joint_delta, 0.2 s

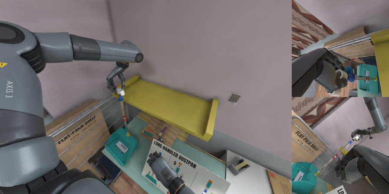R joints 45 49 -101 120 -70 -34 108, 311 112 1145, 39 55 -74, 21 73 65, 0, tips 15 42 122, 24 52 125, 6 52 125, -13 51 121. L joints -50 138 48 94 116 -104 141, 487 417 1370, -7 -22 -97, 53 -84 15, 22, tips 17 -27 123, 25 -63 125, 6 -67 124, -14 -60 121. Torso joints 930. Head 29 38. Camera 128 40 1697, 69 38 -62, 48 -88 0

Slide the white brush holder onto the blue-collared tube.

R500500499501501499498500t501501500i500499500m500498499r500500500 L496496495514493516507485t502488497i500507498m500506498r500500500
